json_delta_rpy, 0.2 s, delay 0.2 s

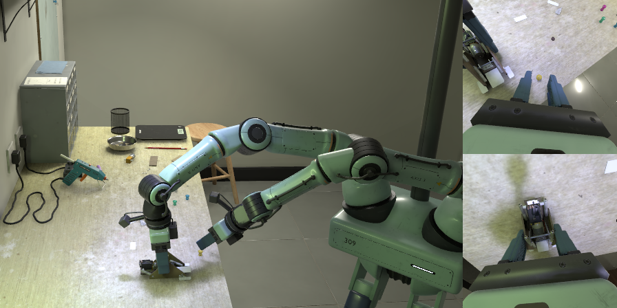R 440 -482 38, -14 2 -99, -70 -71 8, 55. L 302 -444 56, 2 -69 -72, -100 -5 1, 34. Camera 1459 436 907, -76 -53 -37, -59 80 6

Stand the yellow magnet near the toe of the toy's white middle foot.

{"right": {"position": {"x": -0.7, "y": -0.1, "z": -0.6}, "rotation": {"roll": -0.1, "pitch": -0.1, "yaw": -0.2}, "grip": 0.55}}
